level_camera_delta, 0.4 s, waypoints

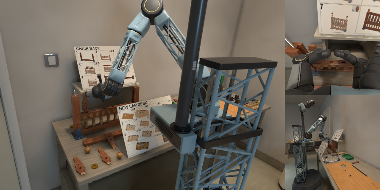R -278 446 1152, -50 42 76, 84 0 55, 8, tips 0 -16 157, 30 125 157, 0 15 160, -30 123 158. Base. Camera 1469, 2 35 93, 100 -6 0

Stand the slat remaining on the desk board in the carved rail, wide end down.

R500500499500500500501t500500500i500500500m500500500r500501499 B437500500
